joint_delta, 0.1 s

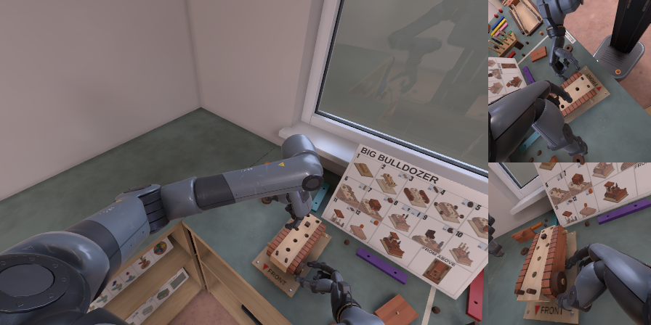R joints -18 14 -35 108 4 -34 87, 449 -20 51, 18 85 -49, 84 -40 -37, 34, tips 17 11 123, 27 80 125, 6 44 75, -13 40 67. L joints 44 33 -48 101 59 -97 -46, 532 97 179, 17 50 -85, 24 82 53, 55, tips 17 4 123, 28 -91 125, 6 -44 75, -13 -40 67. Torso joints 766. Base. Head 24 42. Camera 127 34 728, 68 30 -67, 41 -91 0

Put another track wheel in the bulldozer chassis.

R490521505541512479500501t500500500i500500500m500500500 L475516527478503561463485t499490500i499507500m500500500r500500501
